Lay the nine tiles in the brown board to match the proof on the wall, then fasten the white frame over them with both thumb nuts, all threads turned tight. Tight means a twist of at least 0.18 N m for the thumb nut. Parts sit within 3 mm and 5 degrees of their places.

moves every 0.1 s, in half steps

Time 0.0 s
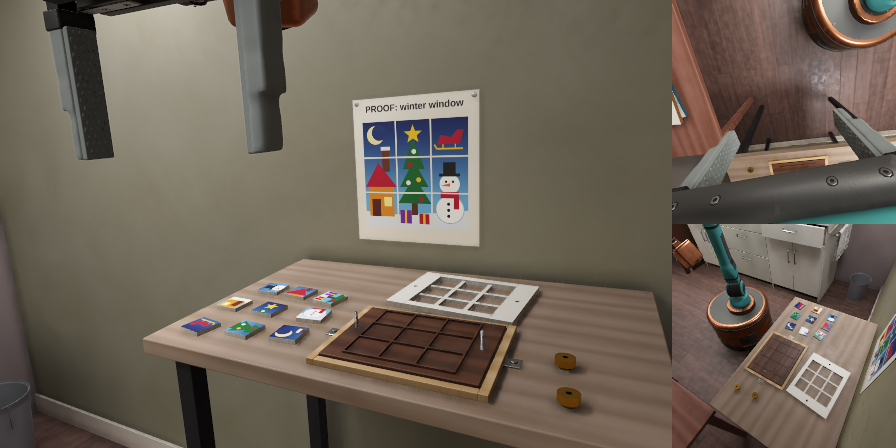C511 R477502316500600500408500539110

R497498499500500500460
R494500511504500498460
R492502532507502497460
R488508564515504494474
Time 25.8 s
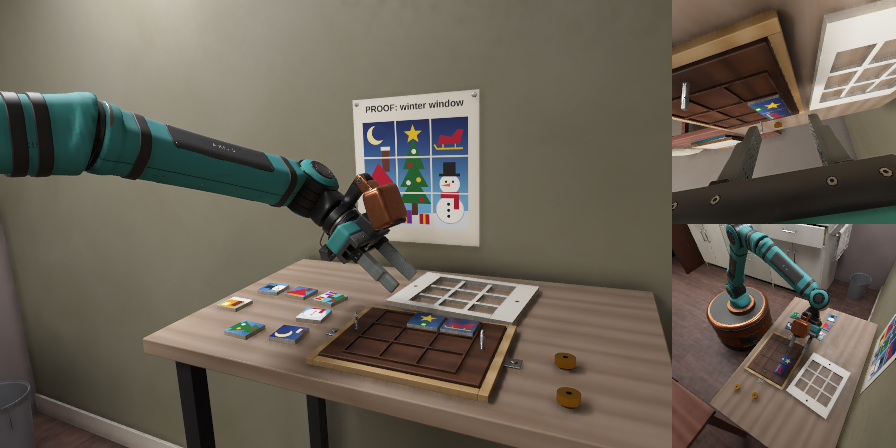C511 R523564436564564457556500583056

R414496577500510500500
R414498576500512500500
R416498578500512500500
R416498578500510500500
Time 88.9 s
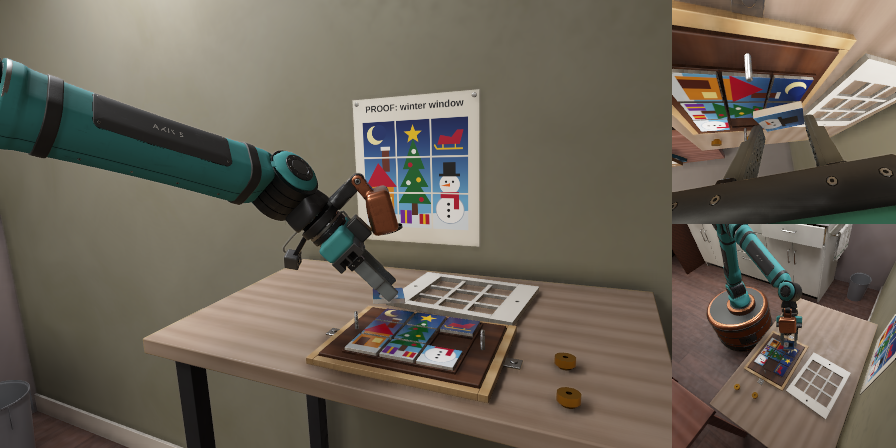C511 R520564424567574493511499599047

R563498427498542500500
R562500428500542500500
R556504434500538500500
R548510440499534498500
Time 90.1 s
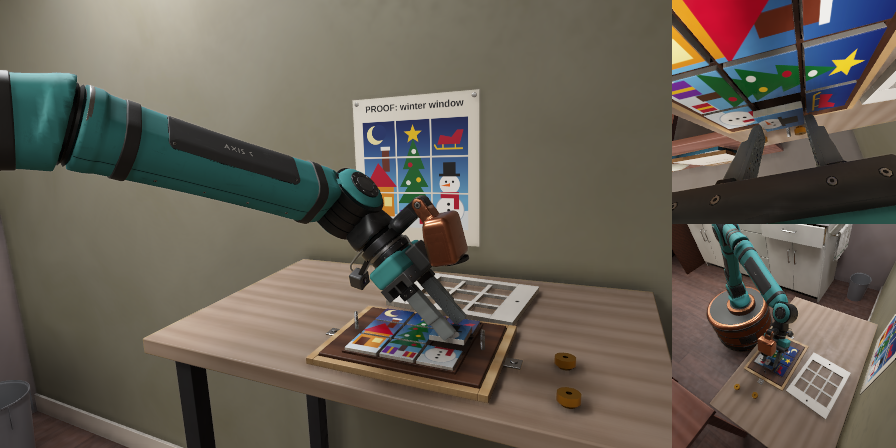C511 R538571404559573466549500587047

hold
hold
R499500498
R499504498
R499508498
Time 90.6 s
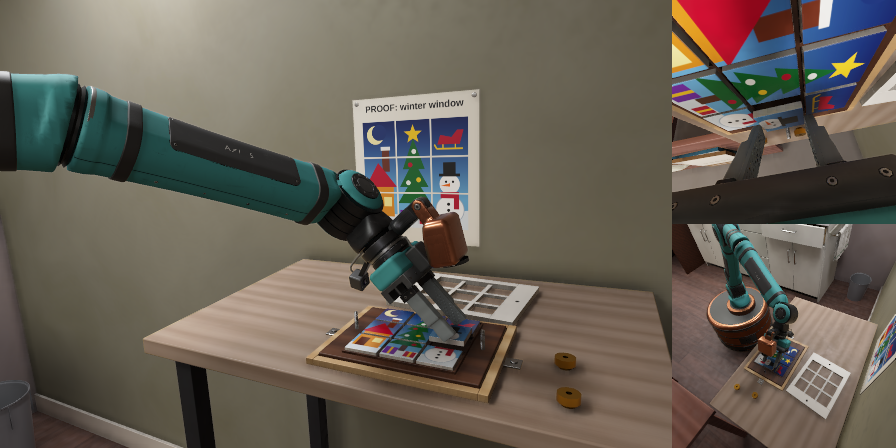C511 R538572404559573467549500587047

R497508499
R497504499
R497502499
hold
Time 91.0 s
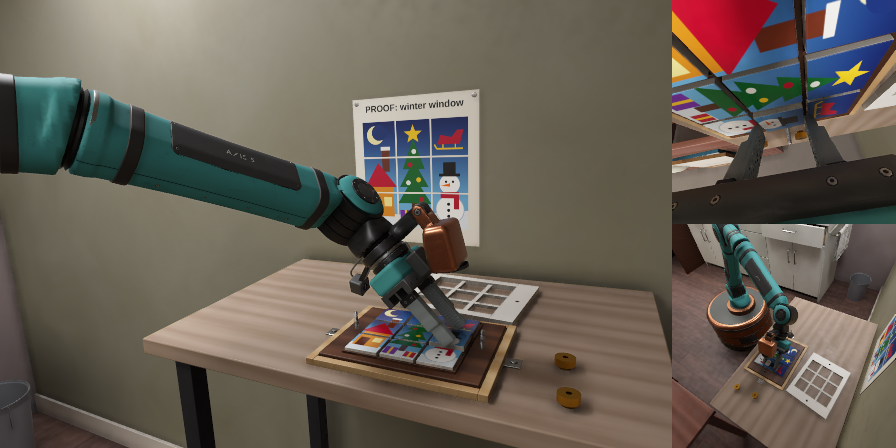C511 R538574404559573466549500587047

hold
hold
R497496499502500499510
R497496499502500499507
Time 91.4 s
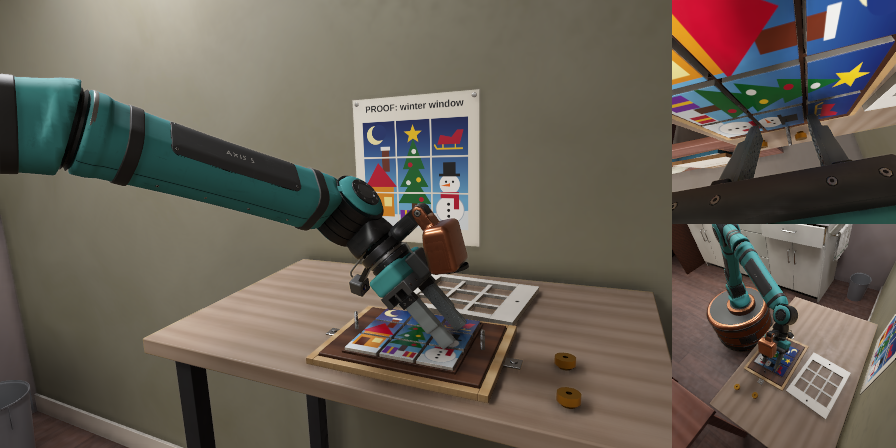C511 R538574404560573467549500587057

hold
hold
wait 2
R498476501
R501456506500496500500
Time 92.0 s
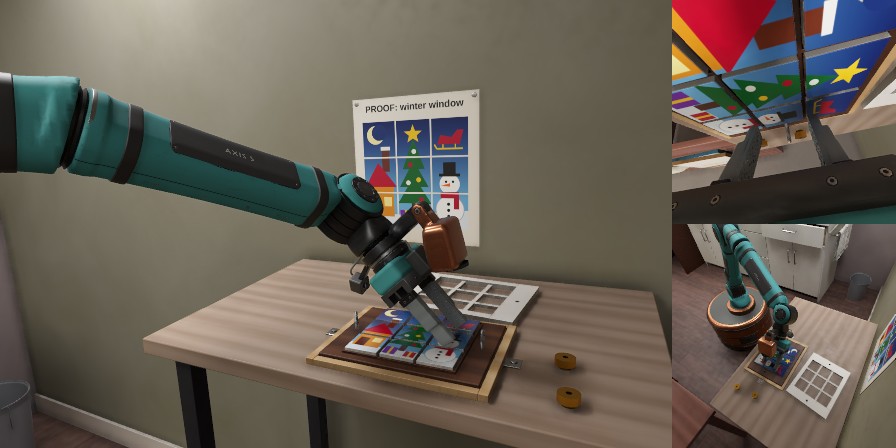C511 R538572404560573467548500587054

R505444522500482500500
R509452538500468500500
R513466547499458498500
R515482550499456498520
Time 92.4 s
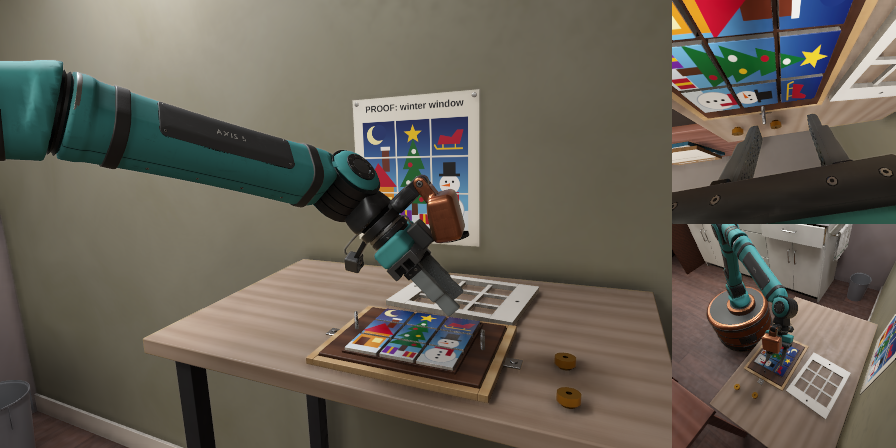C511 R540564411565573480529500596055

R516492552499456498500
R516496552501458498500
R514496552502458498500
R512496551502456498500
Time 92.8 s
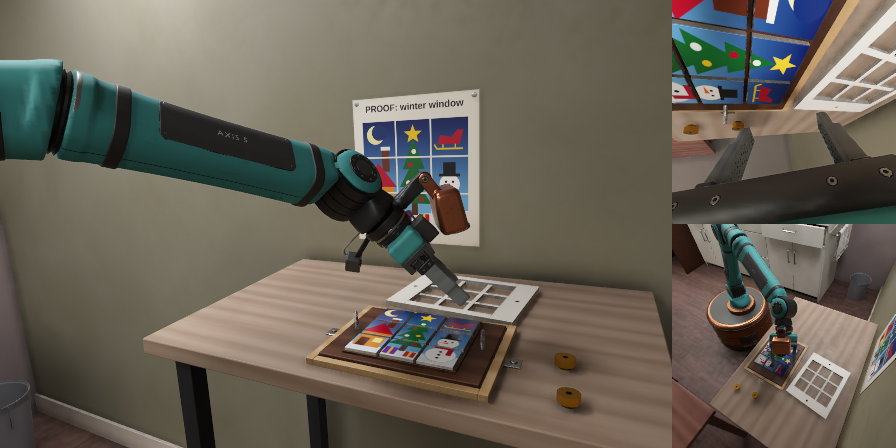C511 R544564421569572499502500600074

R513498551502456498500
R513498550502456498500
R513498551502456498500
R514496551500456498500
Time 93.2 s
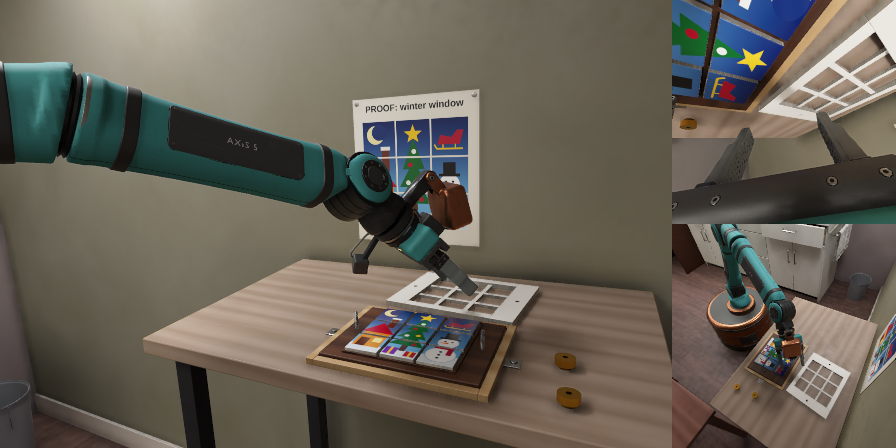C511 R546564432567572519473500596074

R514496551500458498500
R513496550503458499500
R512496550503456499500
R513496551504456497500
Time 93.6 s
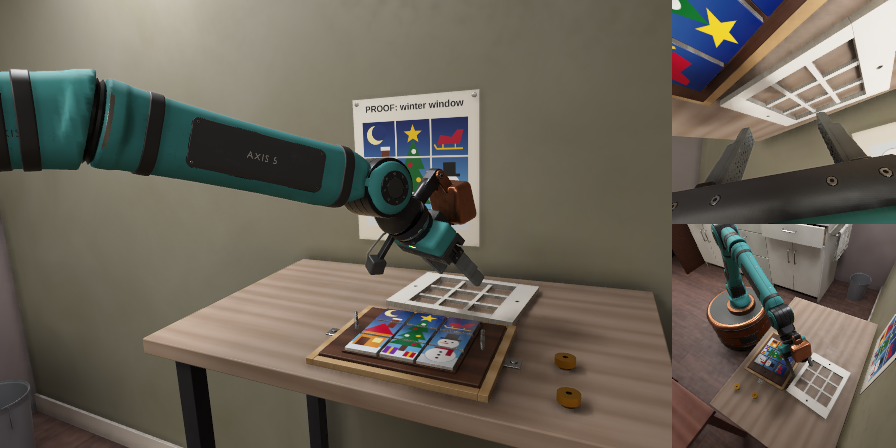C511 R550564441560571537447500585074

R512496551502456497500
R513500549501456498500
R510500546501460498500
R509502541503464500500
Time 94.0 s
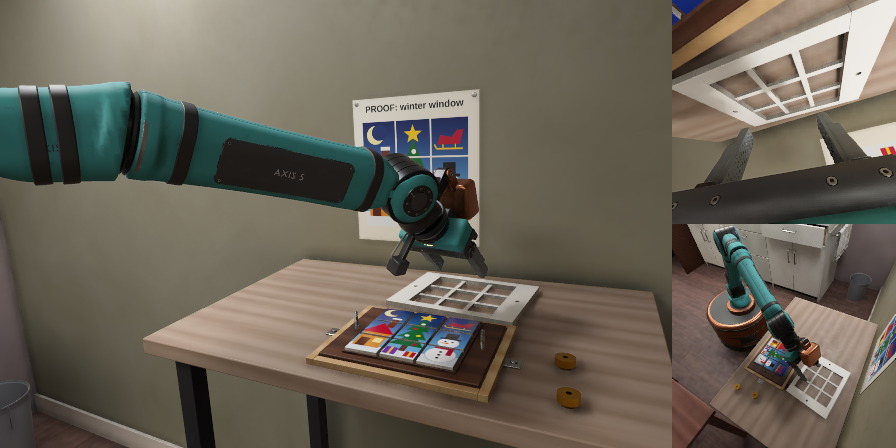C511 R552564451548570552426500568074

R505510534503472500500
R503518524502478499500
R500520513
R498516504
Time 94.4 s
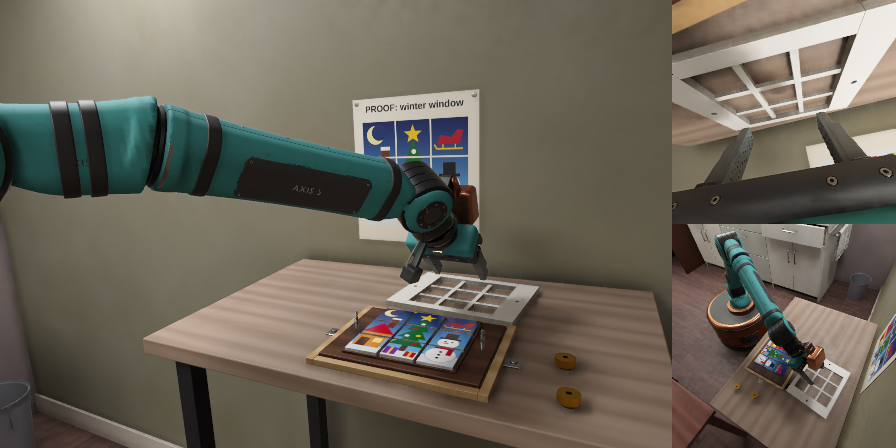C511 R553568455542570558418500558074

hold
R499502498
R499498498
hold
R497496500500498500500
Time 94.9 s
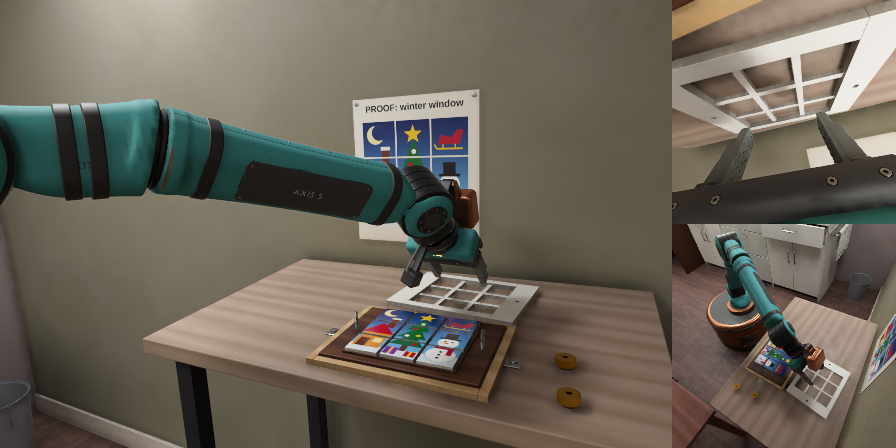C511 R553569455542570558419500558074

hold
hold
hold
R506512508
R511528516
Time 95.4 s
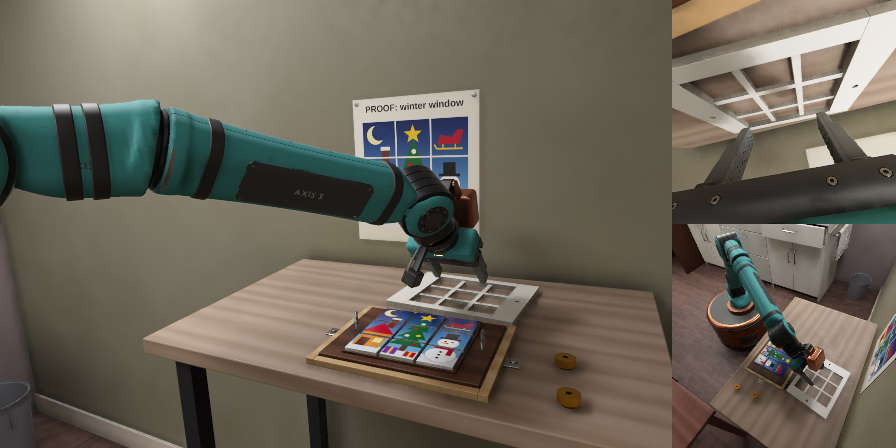C511 R554570455541570559418500557074

R512536521
R509530516
R503520508
R500518503
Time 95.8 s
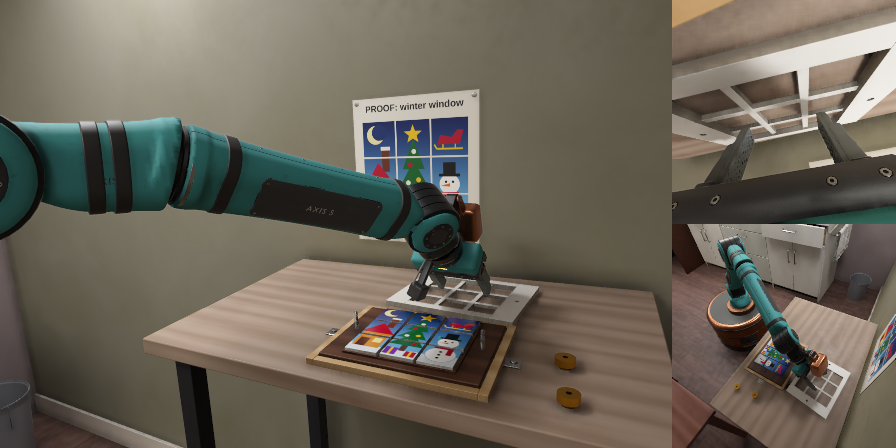C511 R556577459541570559418500557074

R498510501
R497504500
hold
hold
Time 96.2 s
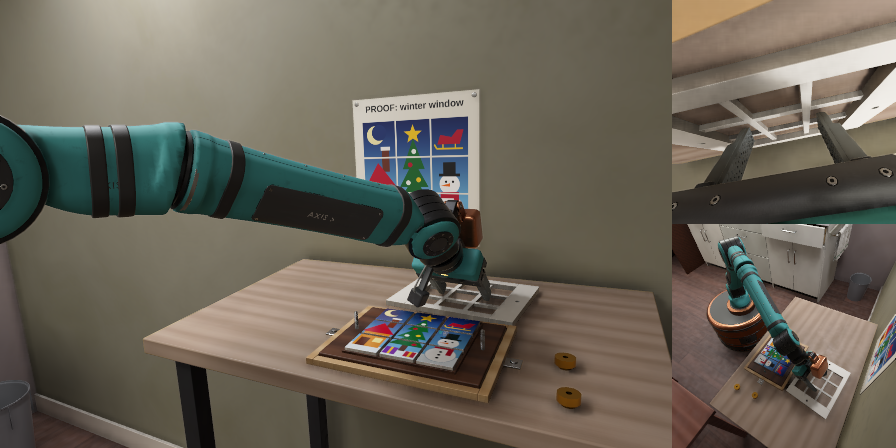C511 R556579459541570559418500557074

hold
R497496500500500500478
hold
hold
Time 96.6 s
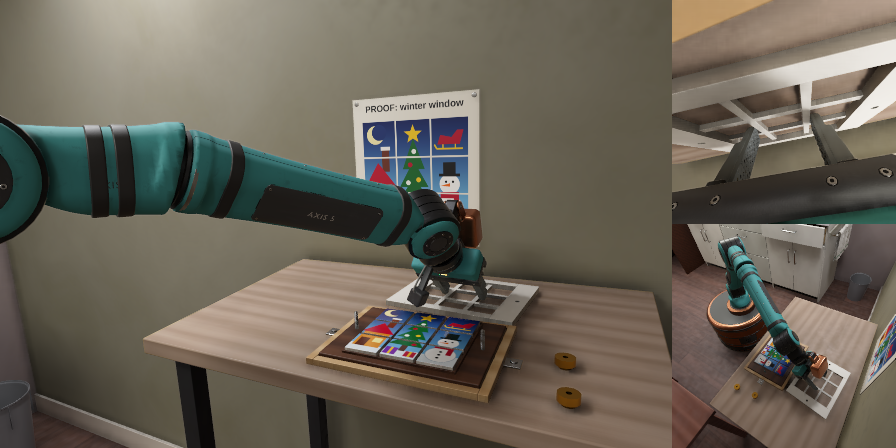C511 R556579459541570559418500557060

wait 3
R499476498500500500490
R497454495
R485426479
R470416457500498500500
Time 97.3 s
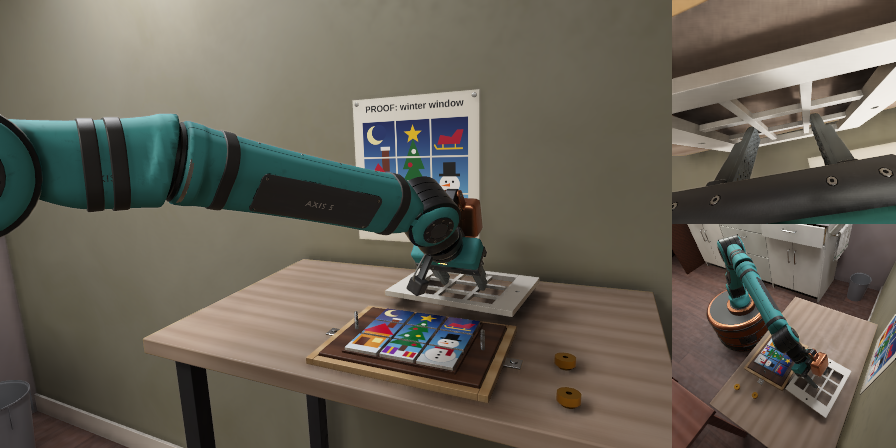C511 R555572458541570559418500557059

R452432428500496500500
R440462410500494500500
R434488400500494500500
R432496399500494500500
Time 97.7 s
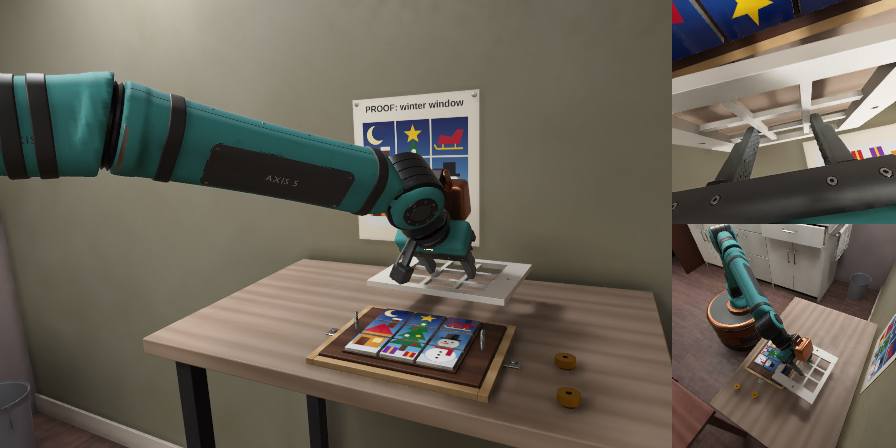C511 R545564442539569560416500555059

R432498399500494500500
R431496399500492500500
R437496407
R446498418498494501500
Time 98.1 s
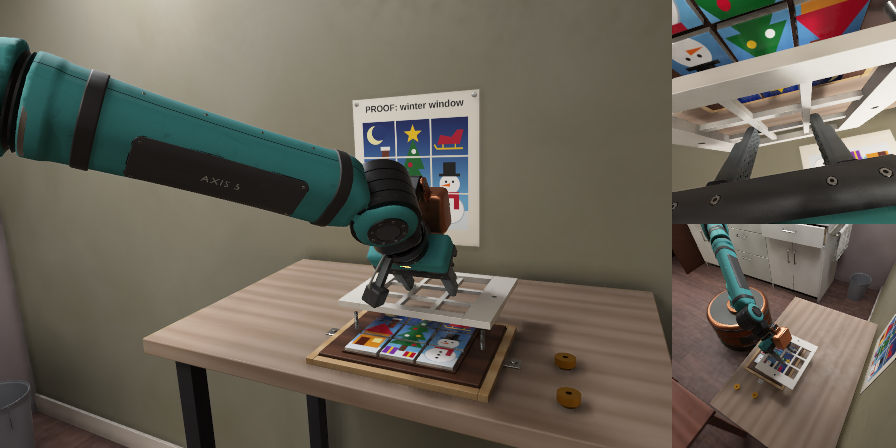C511 R533564424537569562414500551059

R457504435
R465508448498496501500
R477510467
R487510482
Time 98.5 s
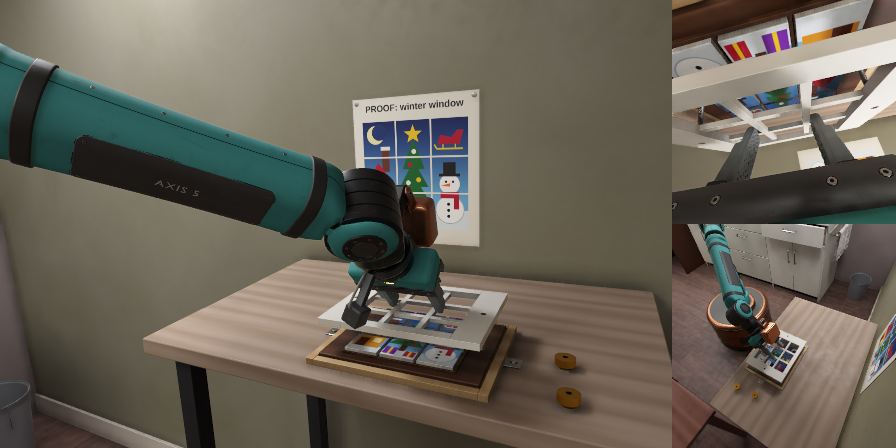C511 R526565413535570562413500549059

hold
hold
hold
hold
R497498499
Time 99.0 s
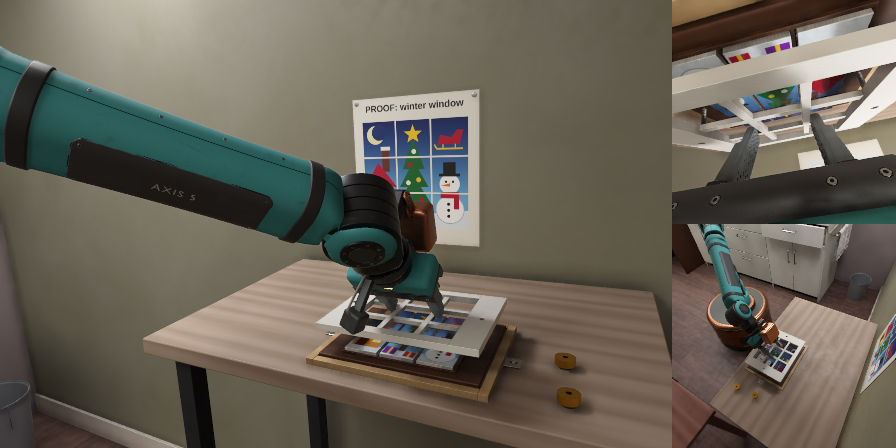C511 R526567413535570562413500549059

R498500501
R498504501
R497506499
R497508499
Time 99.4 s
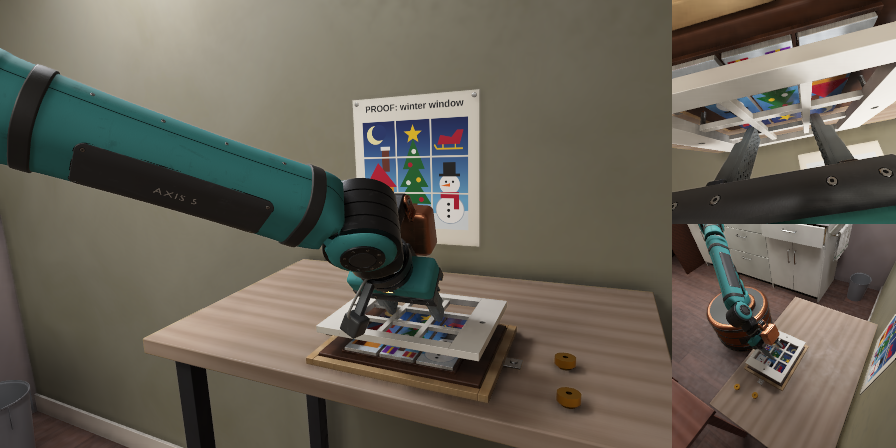C511 R526568413535570562413500549059

R497508499
R497508499
R497508499
R499508498
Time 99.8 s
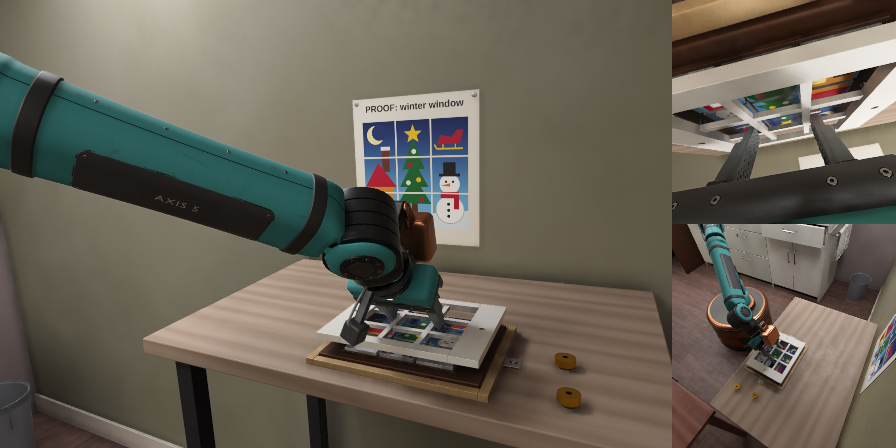C511 R526570413535570562413500549059

R499508498
R497508499
R497508499
R497506499
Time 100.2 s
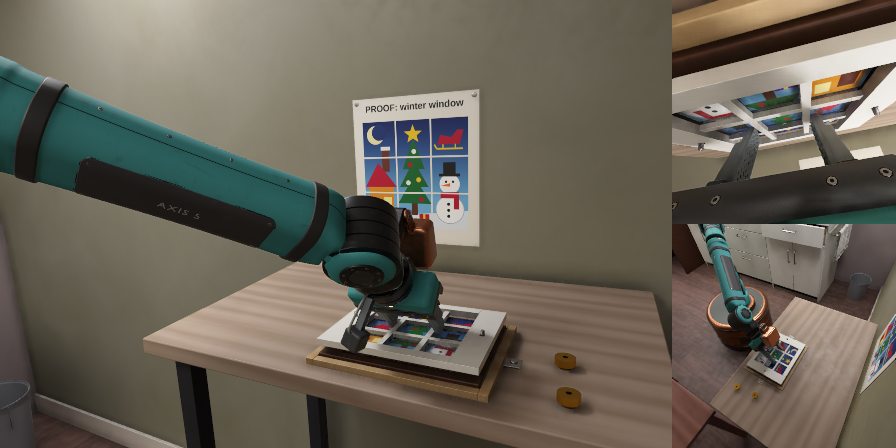C511 R526573413535570562413500549059

hold
hold
hold
R497496499500500500510
hold
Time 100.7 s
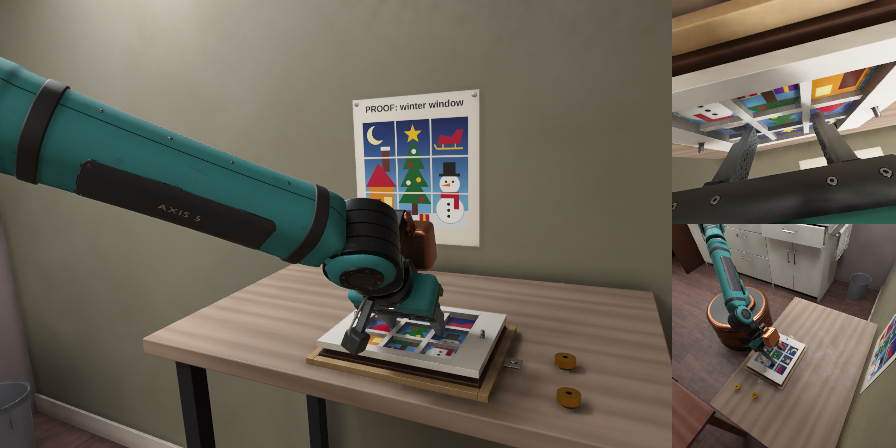C511 R526573413535570562413500549069

hold
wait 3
R499476498500498500500
R503456496498494501500
R512448493495482503500
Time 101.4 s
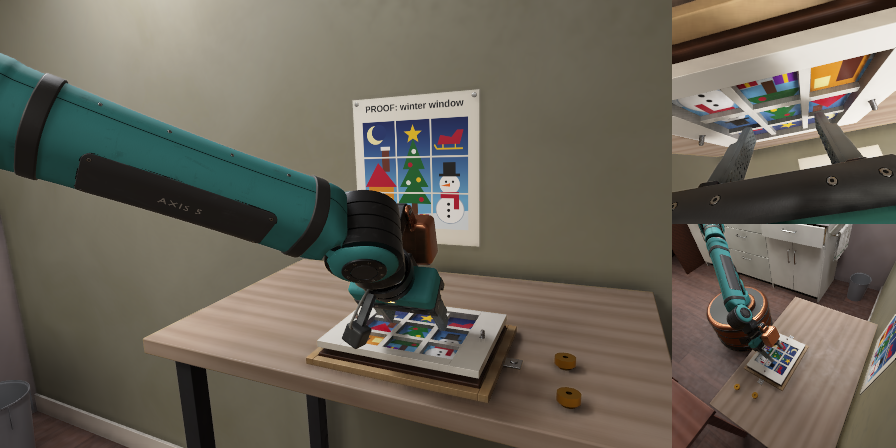C511 R526570413534570563412500548069

R523456488488470504500
R532474484485462505500
R532486484483460505466
R531492485483460506500
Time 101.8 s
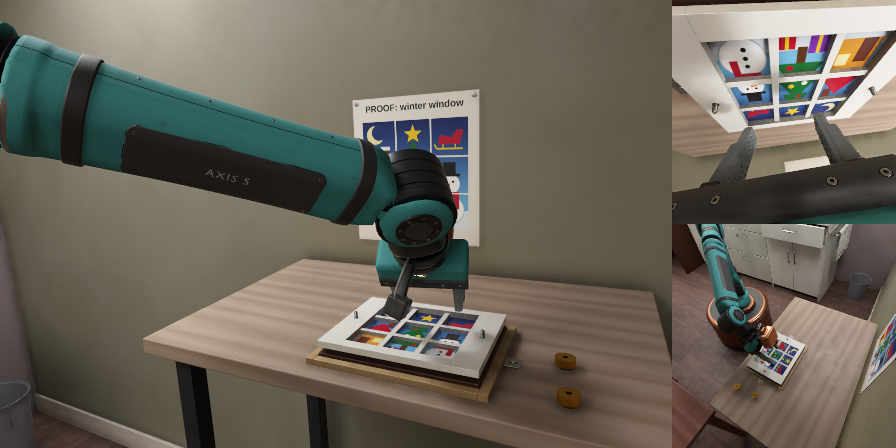C511 R531564410518577562404500527057

R531496485483462505500
R531498483482462502500
R530498482482460501500
R531498481482460499500
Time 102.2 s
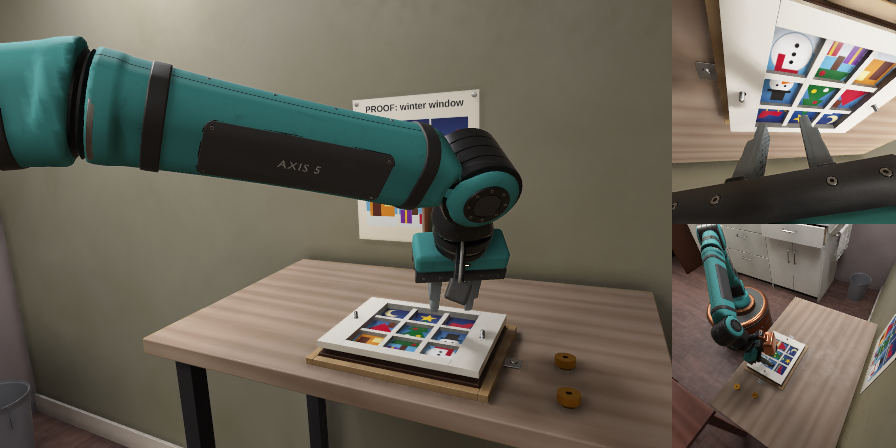C511 R538564407501584554400500501035

R532498482482460500500
R531498482482462497500
R530498482482460496500
R530498481483460495500
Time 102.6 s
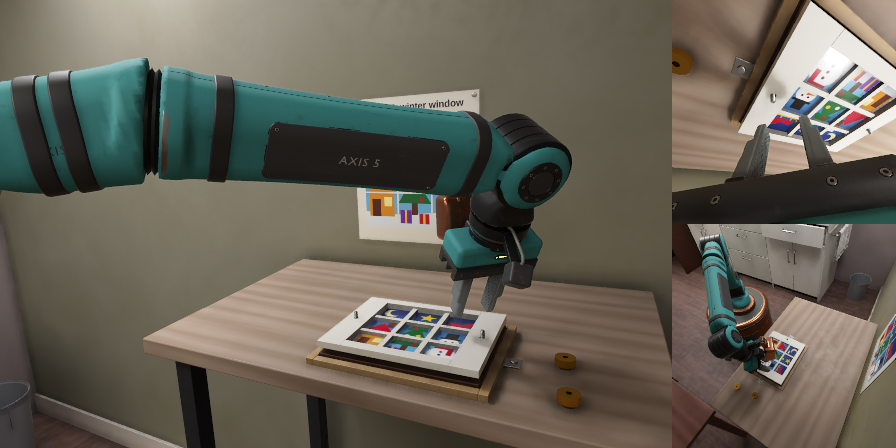C511 R544564404489590542403500475035

R532498481483460496500
R532498481483462494500
R532498481484462491500
R534500481485460490500
